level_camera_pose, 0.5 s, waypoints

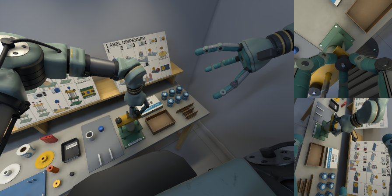R 202 227 324, -79 60 12, -16 -40 90, 142, tips 0 -82 147, 71 41 147, -71 41 147. L -51 480 348, 0 100 0, 99 0 16, 24, tips 0 20 146, 17 -10 145, -18 -9 146. Base. Camera 1499, 0 74 68, 100 0 0
R550557331421560512484460590142t500500500i500500500m500500500 L487620337500600500599500516024t500500500i500500500m500500500 B500500500

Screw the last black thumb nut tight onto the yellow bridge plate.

L487620337500600500599500515027t500502500i501499500m499500500
